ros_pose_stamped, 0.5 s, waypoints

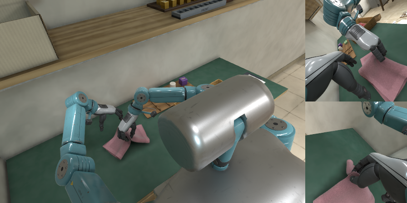R 527 46 78, 0 0 -100, -5 100 0, 7, tips 16 38 123, 21 59 125, 5 60 124. L 620 89 118, 0 0 -100, -5 100 0, 92, tips 15 7 124, 22 -100 125, 4 -100 125. Base. Camera -23 223 794, 65 -38 -66, -55 -84 -6
right_pose: {position: {x: 0.5268, y: 0.0462, z: 0.0776}, orientation: {x: 0.026, y: -1.000, z: -0.001, w: 0.000}}
right_gripper: {position: 0.0067}
right_thumb: {thumb_x: 0.0159, thumb_y: 0.0378, thumb_z: 0.1228}
right_index: {index_x: 0.0213, index_y: 0.0593, index_z: 0.1246}
right_middle: {middle_x: 0.0047, middle_y: 0.0597, middle_z: 0.1242}
left_pose: {position: {x: 0.6203, y: 0.0886, z: 0.1184}, orientation: {x: -0.027, y: 1.000, z: 0.000, w: 0.001}}
left_gripper: {position: 0.0923}
left_thumb: {thumb_x: 0.0148, thumb_y: 0.0072, thumb_z: 0.1243}
left_index: {index_x: 0.0216, index_y: -0.1003, index_z: 0.1252}
left_middle: {middle_x: 0.0044, middle_y: -0.0999, middle_z: 0.1255}
base: {forward: 0.0000, left: 0.0000, turn_left: 0.000}

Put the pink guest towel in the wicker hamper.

right_pose: {position: {x: 0.5267, y: 0.0465, z: 0.0775}, orientation: {x: 0.027, y: -1.000, z: -0.001, w: 0.000}}
right_gripper: {position: 0.0008}
right_thumb: {thumb_x: 0.0167, thumb_y: 0.0529, thumb_z: 0.1169}
right_index: {index_x: 0.0201, index_y: 0.0486, index_z: 0.1208}
right_middle: {middle_x: 0.0039, middle_y: 0.0565, middle_z: 0.1234}
left_pose: {position: {x: 0.6189, y: 0.0623, z: 0.1033}, orientation: {x: 0.000, y: 1.000, z: 0.000, w: 0.000}}
left_gripper: {position: 0.0913}
left_thumb: {thumb_x: 0.0149, thumb_y: 0.0066, thumb_z: 0.1243}
left_index: {index_x: 0.0215, index_y: -0.0994, index_z: 0.1253}
left_middle: {middle_x: 0.0044, middle_y: -0.1001, middle_z: 0.1255}
